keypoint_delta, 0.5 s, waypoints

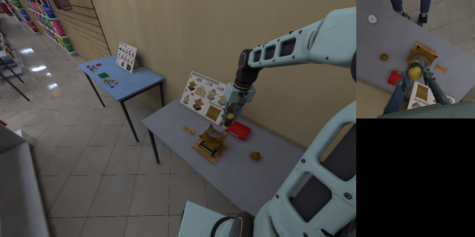R 248 442 427, 1 100 -1, -100 1 2, 31. Base. Camera 750, 0 72 70, 100 0 0

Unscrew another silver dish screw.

R501502499463501539534500461 B500500500
